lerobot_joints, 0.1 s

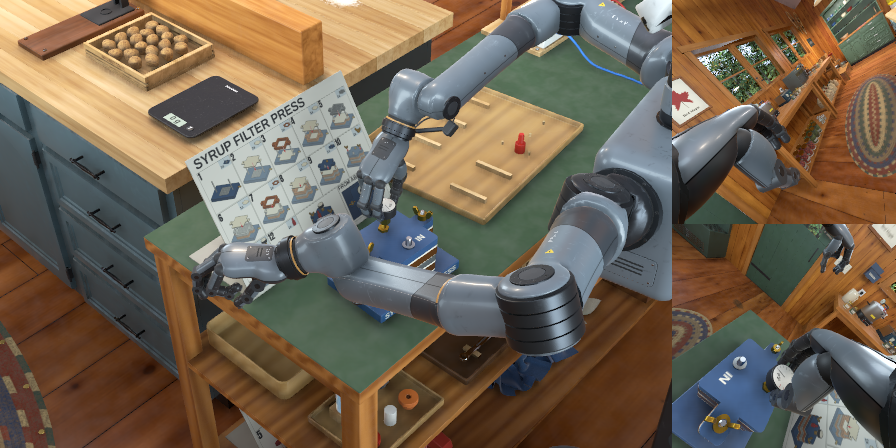R joints 91 42 -87 103 101 -40 -10, 528 84 165, 0 -1 -100, 9 100 -1, 35, tips 17 21 123, 26 73 124, 6 72 124, -14 42 56. L joints 95 123 -120 124 12 -42 100, 550 508 269, 38 24 -89, -77 -45 -46, 40, tips 17 -18 124, 26 -75 125, 6 -75 124, -13 -40 66. Torso joints 710. Base. Camera -220 1238 1294, 46 -61 -65, -81 -58 -3
{"right_j1.pos": 91.4, "right_j2.pos": 42.2, "right_j3.pos": -87.5, "right_j4.pos": 103.4, "right_j5.pos": 100.9, "right_j6.pos": -40.5, "right_j7.pos": -10.2, "right_grip.pos": 36, "right_thumb_x.pos": 16.6, "right_thumb_y.pos": 21.3, "right_thumb_z.pos": 123.1, "right_index_x.pos": 25.9, "right_index_y.pos": 72.9, "right_index_z.pos": 124.3, "right_middle_x.pos": 5.6, "right_middle_y.pos": 72.1, "right_middle_z.pos": 124.0, "right_ring_x.pos": -13.5, "right_ring_y.pos": 42.4, "right_ring_z.pos": 56.3, "left_j1.pos": 95.2, "left_j2.pos": 122.7, "left_j3.pos": -120.4, "left_j4.pos": 124.5, "left_j5.pos": 12.4, "left_j6.pos": -41.5, "left_j7.pos": 100.3, "left_grip.pos": 42, "left_thumb_x.pos": 17.1, "left_thumb_y.pos": -18.0, "left_thumb_z.pos": 123.6, "left_index_x.pos": 26.1, "left_index_y.pos": -74.7, "left_index_z.pos": 125.0, "left_middle_x.pos": 5.6, "left_middle_y.pos": -74.7, "left_middle_z.pos": 124.4, "left_ring_x.pos": -13.1, "left_ring_y.pos": -40.2, "left_ring_z.pos": 66.3, "t1.pos": 709.5, "forward.pos": 0.0, "left.pos": 0.0, "turn_left.pos": 0.0}

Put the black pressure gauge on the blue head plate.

{"right_j1.pos": 91.0, "right_j2.pos": 42.0, "right_j3.pos": -87.6, "right_j4.pos": 103.1, "right_j5.pos": 100.6, "right_j6.pos": -40.3, "right_j7.pos": -10.3, "right_grip.pos": 21, "right_thumb_x.pos": 20.0, "right_thumb_y.pos": 48.3, "right_thumb_z.pos": 115.1, "right_index_x.pos": 25.0, "right_index_y.pos": 57.5, "right_index_z.pos": 120.5, "right_middle_x.pos": 5.6, "right_middle_y.pos": 58.9, "right_middle_z.pos": 119.9, "right_ring_x.pos": -13.4, "right_ring_y.pos": 42.5, "right_ring_z.pos": 56.3, "left_j1.pos": 95.2, "left_j2.pos": 122.6, "left_j3.pos": -120.4, "left_j4.pos": 124.4, "left_j5.pos": 12.5, "left_j6.pos": -41.4, "left_j7.pos": 100.3, "left_grip.pos": 42, "left_thumb_x.pos": 16.6, "left_thumb_y.pos": -17.8, "left_thumb_z.pos": 123.7, "left_index_x.pos": 26.3, "left_index_y.pos": -74.7, "left_index_z.pos": 125.0, "left_middle_x.pos": 5.6, "left_middle_y.pos": -74.6, "left_middle_z.pos": 124.5, "left_ring_x.pos": -13.1, "left_ring_y.pos": -40.2, "left_ring_z.pos": 66.4, "t1.pos": 709.5, "forward.pos": 0.0, "left.pos": 0.0, "turn_left.pos": 0.0}
